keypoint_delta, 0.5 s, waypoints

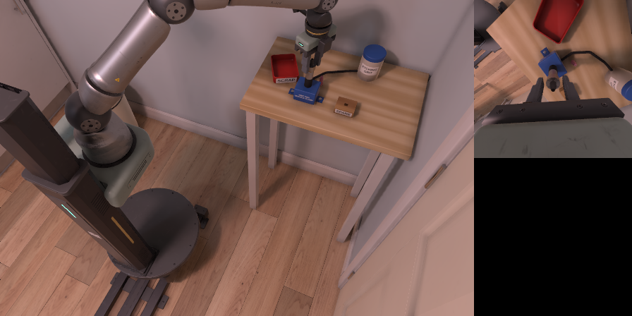R 184 755 798, 0 100 0, 78 0 62, 38. Base. Camera 890, -4 84 54, 100 5 0

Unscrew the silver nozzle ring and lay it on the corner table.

R500501500493500560507500440
